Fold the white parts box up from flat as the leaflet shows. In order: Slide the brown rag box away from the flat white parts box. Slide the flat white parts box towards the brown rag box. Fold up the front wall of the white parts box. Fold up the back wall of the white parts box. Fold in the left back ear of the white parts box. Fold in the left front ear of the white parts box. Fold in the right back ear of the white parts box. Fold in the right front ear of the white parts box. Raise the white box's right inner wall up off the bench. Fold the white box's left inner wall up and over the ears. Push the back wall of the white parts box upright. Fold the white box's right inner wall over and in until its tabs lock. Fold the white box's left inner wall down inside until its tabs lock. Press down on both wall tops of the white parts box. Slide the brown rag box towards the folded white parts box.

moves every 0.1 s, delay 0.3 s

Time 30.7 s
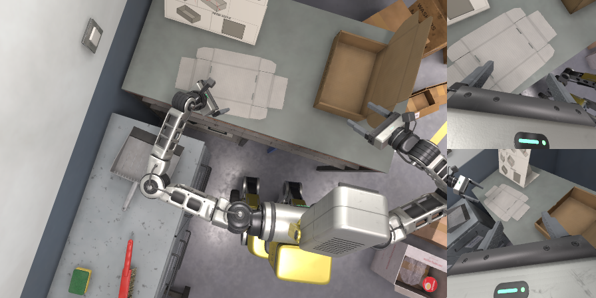C586 R611733294448556564580505560076e692740226 L500777318554579529547500412110e445746236

R497530524497519498495
R497530525498519498500e481503526
R497530525498519498495
R497530524497519498500
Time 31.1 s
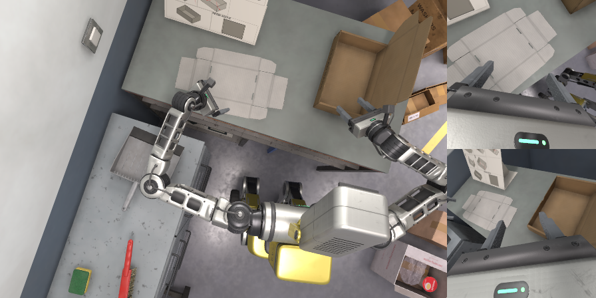C586 R610747305470561574594506534066e687742235 L500777318554579529547500412110e445746236

R496531524497519499495
R496531524497519499500
R497530524497519498495
R497531523497519498500
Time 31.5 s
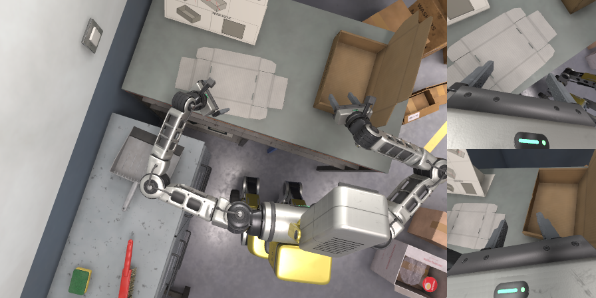C586 R608760316493564576600504506056e678744247 L500777318554579529547500412110e445746236

R497532521498518498500
R497534515499512499500
R498534509499505500500
R500525504500502500500
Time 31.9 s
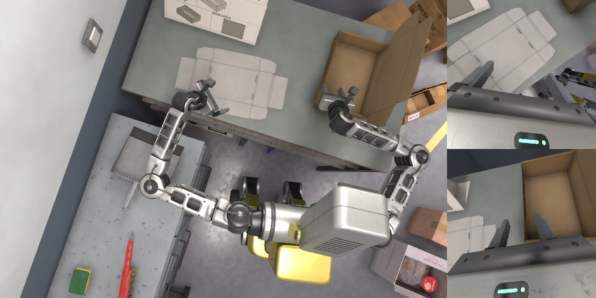C586 R607774326516568572597501477051e665748257 L500777318554579529547500412110e445746236

R500513501
R500506500
hold
R500500500
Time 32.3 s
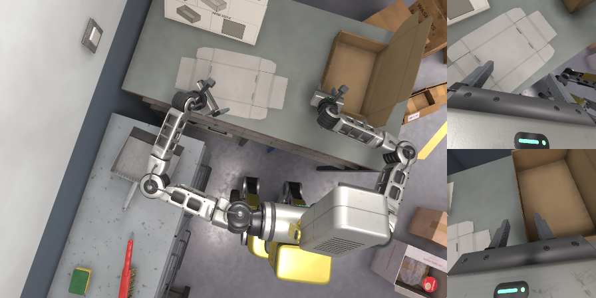C586 R606786330523568570595500468051e658754260 L500777318554579529547500412110e445746236

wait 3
R500507500500500500497
R500515500500500500492
R500521500
R500521500500500500485
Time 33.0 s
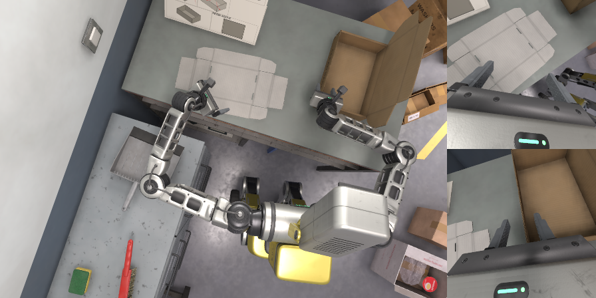C586 R606787330523568570595500469051e658755260 L500777318554579529547500412110e445746236

R500519500
R500515500
R500509500
hold
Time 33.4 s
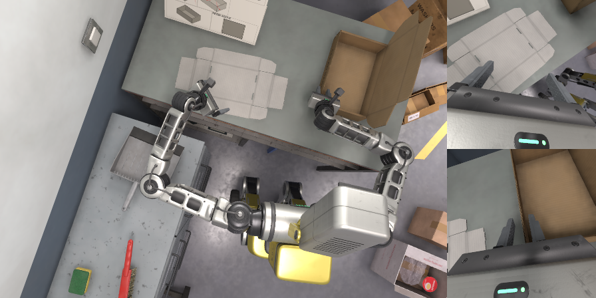C586 R606795330523568570595500469028e658759259 L500777318554579529547500412110e445746236

hold
R500499500500499500472
Re501495501
hold
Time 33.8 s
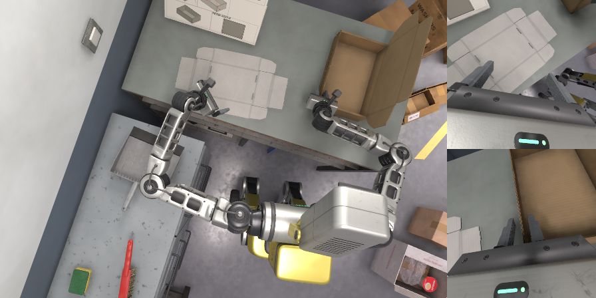C586 R606799330523568570595500469028e658761259 L500777318554579529547500412110e445746236

hold
hold
hold
R501500500
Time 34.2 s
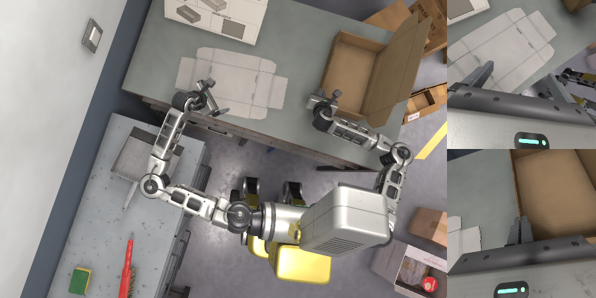C586 R606799330523568570595500469003e658760259 L500777318554579529547500412110e445746236

R510500499500499500500
R522500498500497500500
R532500497500496500500
R536500496500496500500
R538500495500496500500
R539500495500496500500
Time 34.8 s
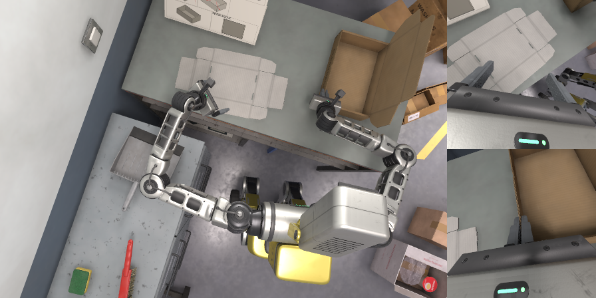C586 R610799330521568570596500471003e662760257 L500777318554579529547500412110e445746236

R539500496500496500500
R538500496500496500500
R538500496500496499500e522491474
R538500496500497499500e520491474
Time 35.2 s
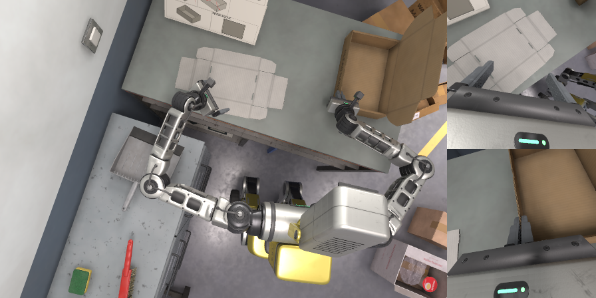C586 R627799328515568572598501479003e676758246 L500777318554579529547500412110e445746236

R534500497500497500500e516492477
R526500498500498500500
R515500499500499499500
hold
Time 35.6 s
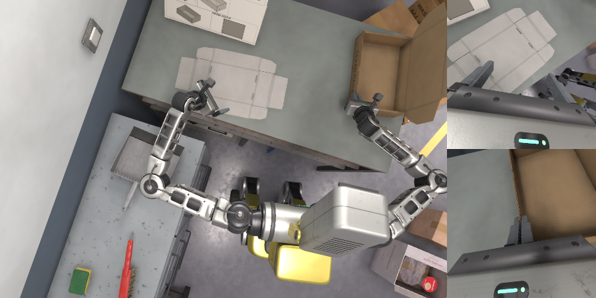C586 R643799326511568573599500485003e687755234 L500777318554579529547500412110e445746236

R501500500
hold
R500500500500500500517 L500500500500500500495
L499501502500501500500
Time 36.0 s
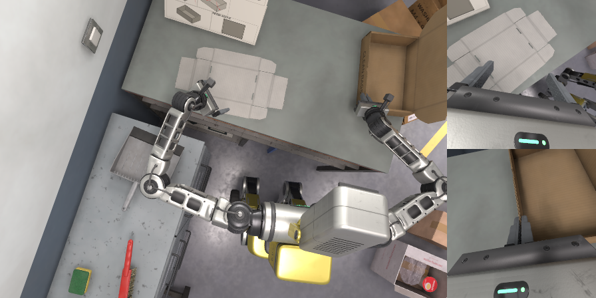C586 R650799325509568573599500488003e690753229 L500777318554579529547500412110e445746236

R500500500500500500540 L499503503500503500489
R500500500500500500525 L498506505500505500500
R500498500500500500503 L498508506500506501489
R500490500 L497508507500507501500
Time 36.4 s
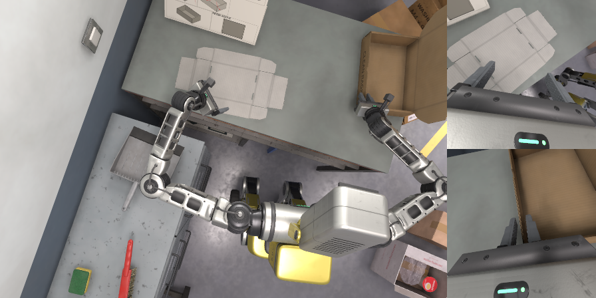C586 R651799325509568573599500488034e690753229 L500777319555579529546500411094e445746236

R500479500 L497508507500507501488
R500471500 L496509507500507500500
R498467500 L497509507499507500489
R490465501500499500500 L497509507500507501500
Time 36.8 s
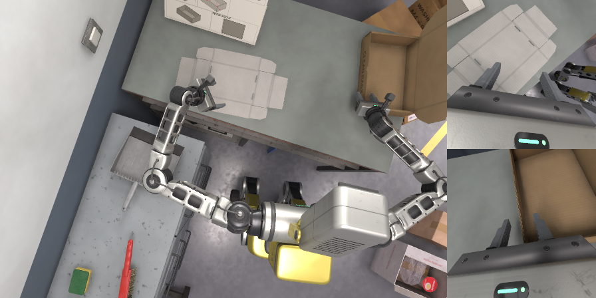C586 R651796325509568573599500488048e690753229 L499780321557579523537501407072e447748240

R481466503499497499496 L497509507500507501490
R466483505498492499500e490491519 L496510507500506501500
R454503507498488499495 L497511507500506501489
R450513508498487499500 L497513508500506501500
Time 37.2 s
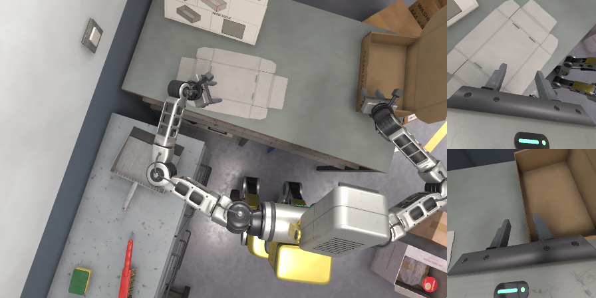C586 R648782326508568573599500489048e690748230 L497784324558580517527500404050e450750245

R449513508497487499495 L497515508500506500489
R449513507497487499500 L496517508500507500500
R449513507498487500495e475503526 L496518508500507501488
R449513507498487500500 L496518509500507501500
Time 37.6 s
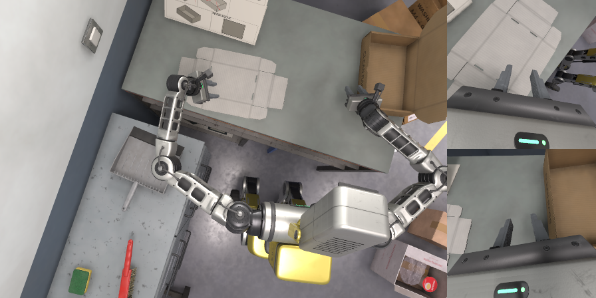C586 R628782329497571571600498506033e684747239 L496789328559580511518500402028e453752250

R449512507498487499495 L496518508500507501491
R449513507497487499500 L497518507500507501500
R449512507498487499494 L497518507500507501495
R449512507498487499500 L498517506500505500500
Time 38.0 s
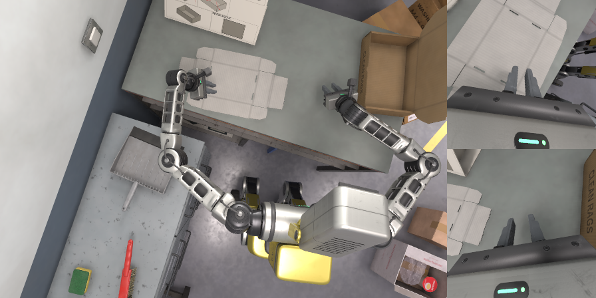C586 R606788332484573566597498526023e674749251 L494797331559580504507500400005e459755256

R449513507497487499495 L498516504500503500500
R450513507497487500500e462502517 L498515502
R450512507498487500496 L499513501
R450511507498487499500 L500509500
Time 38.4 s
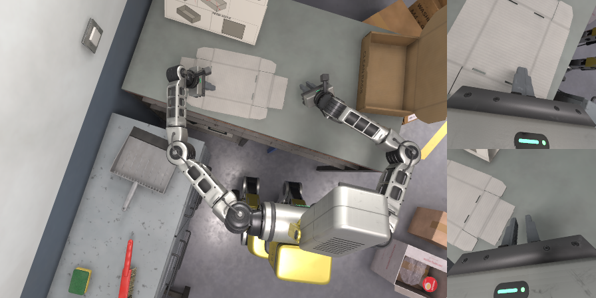C586 R583793335473576559590497544012e659752260 L493805334559581499498500400000e465757262

R449513506498487499500 L500506500
R449512507498487500500 L500505501
R451513507498488499493 L500505501
R459518506498490499500 L500505500
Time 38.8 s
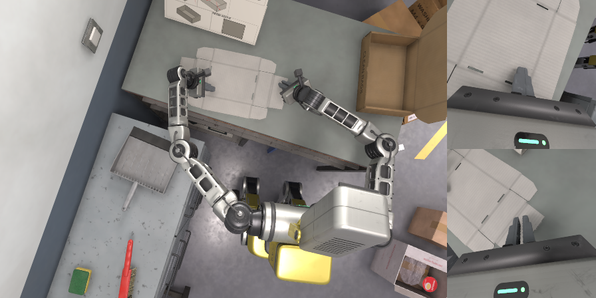C586 R561799338463579549579499561007e641753267 L493810334559581499497500400000e467759263

R469522504499493500500 L500505499
R484520503 L500505500
R495517502500499500500 L500507500
R501515502 L500509500
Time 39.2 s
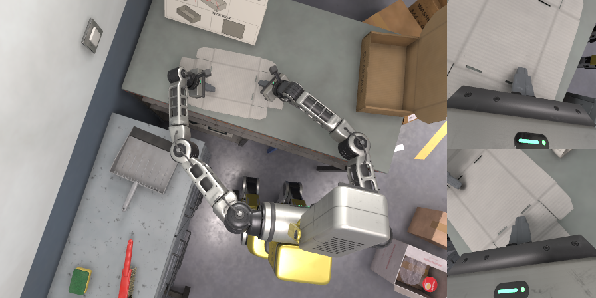C586 R541806340457581540568500574000e618756268 L493812334559581499498500400000e468760264

R500513501 L500511500
R501511501
hold
hold
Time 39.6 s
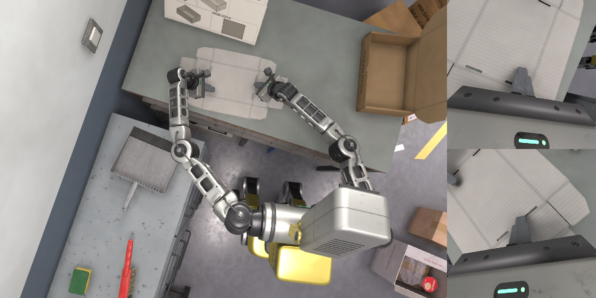C586 R539812341455580539566500575000e610759266 L493812334559580499498501400000e468760264

R509510496499499499500 L509510495498501501500
R519508490499496499500 L518508489498502501500
R531508482498494498500 L531508481499503501500
R539508477498493498500 L539508476499503501500
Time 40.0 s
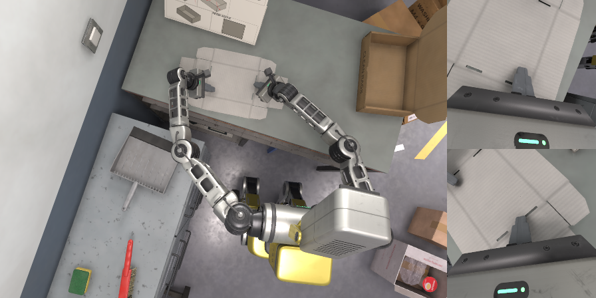C586 R539812340455580540566500575000e611759266 L493812334559580500498501400000e469760264

R541508475498492499500 L542508474498503500500
R541508475498491499500 L541508474498503500500
R540508475498491498500 L542508474499504500500
R540508474498492498500 L542508473499504499500
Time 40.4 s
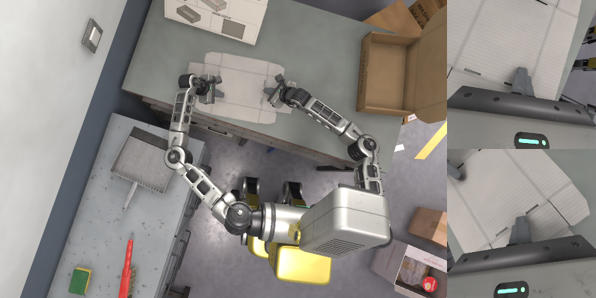C586 R551812333451580536559499581000e629761267 L505812327558581498494501400000e463761258

R540508474497492498500 L542508473498504499500
R540508474498491498500 L541508473498504500500
R540508474498491498500 L542508473498503500500
R541508474498491498500 L542508473498503500500
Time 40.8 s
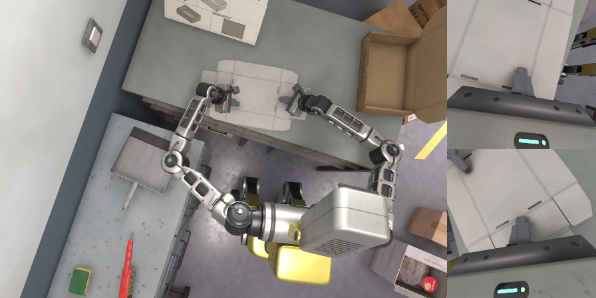C586 R567812323447579530548499588000e650763262 L521812317558581496490502401000e460762254

R541508474498491498500 L542508473498504500500e507505506
R541508474498491498500 L542508473499504500500e508505507
R540508474498491499500 L541508473499503499500e510507507
R539508475498492499500 L541508474499503499500
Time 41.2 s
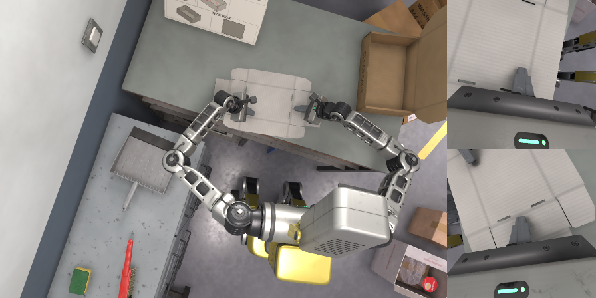C586 R584812313444580523536499593000e666763253 L537812307558581493486501401000e460764255

R534508477498493498500 L536508477498503500500
R527508481498494498500 L529508481498502500500
R516508488498496498500 L518508488
R507508493 L509508493499501500500
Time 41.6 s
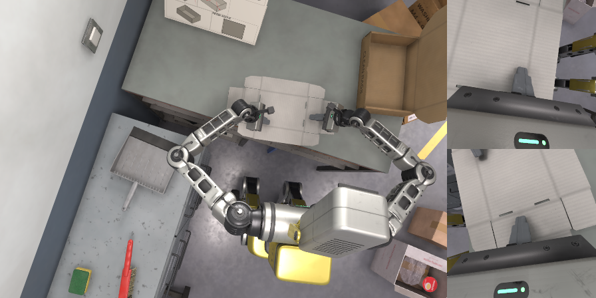C586 R600812303442580516525499597000e679762242 L553812297558581491482502402000e464765258

L504508496
hold
R502508496
R501508492 L503508495498501500500
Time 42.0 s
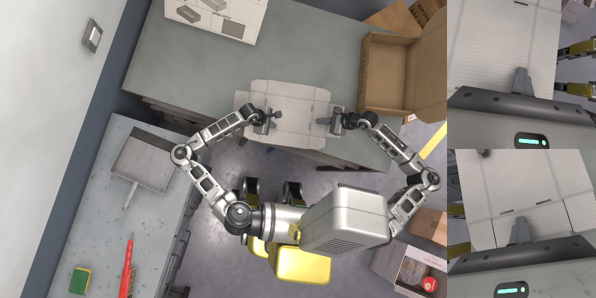C586 R605812300442580514521498598000e683761237 L558812294558581490481501402000e467767260

R501508488498501499500 L502508494498502500500
R499508484 L500508493
R498507482 L499506492
R498501486497499499500 L500496493
R498494494 L505485493499500500524
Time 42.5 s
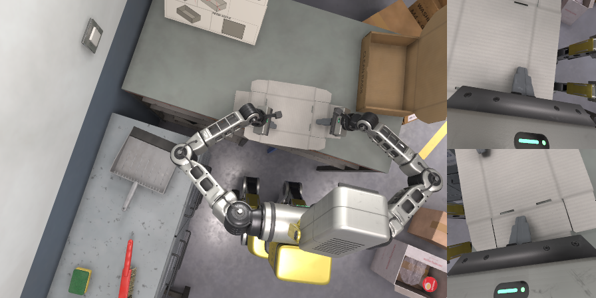C586 R605812299442580515522498598000e684761236 L559812293558581489480501402000e467767260

R497488507499499501500 L522482487503500497500
R495487515500500503500 L538489476505501494540
R497499512 L545495471506501492524
R499510506500500501500 L546496471506501491532
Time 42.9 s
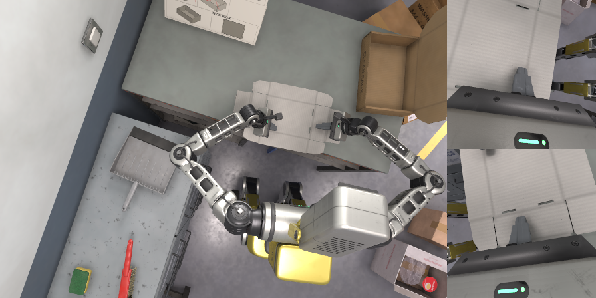C586 R605811294442581513521500598000e685760234 L559809291558581488479500402000e466766259

R500513502 L546496471507501491500
R500511500 L543500473506500492503
R500509499 L530511482504500495500
R500511499 L516521492e511514499
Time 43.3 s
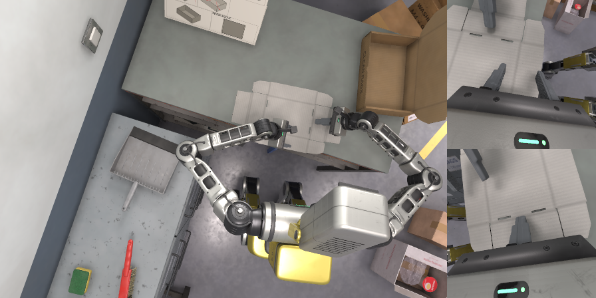C586 R603810299440579513521500598000e683761237 L577805280566575494478511403072e472770262

R500514499 L506518498500500499500e504507499
R500517499e498504501 L501510501
R500518499e498502502 L500504502
L500502502500500500500
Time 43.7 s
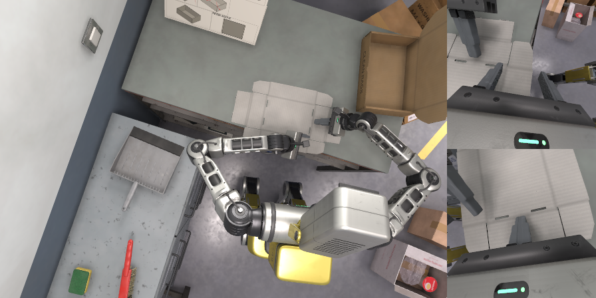C586 R603812299439578514521499598000e683762237 L591809271572570498479519404075e480777264

hold
hold
hold
hold
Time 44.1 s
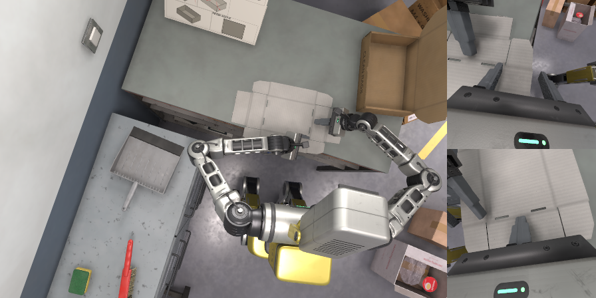C586 R603812299438577514521499598000e683762237 L591812271572569498479519404075e480778264

L500501502
L500501503
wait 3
L503502506
L506503511
R499518496 L506502514500499500500
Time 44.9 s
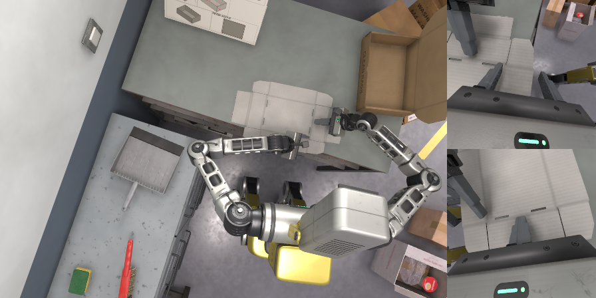C586 R603812299438577514521499598000e683762237 L591812271572569498479519404075e480778264

R499518493 L503500515499499500500
R498518492 L502496512493500501500
L502491513489499502500
L502486513493498502500
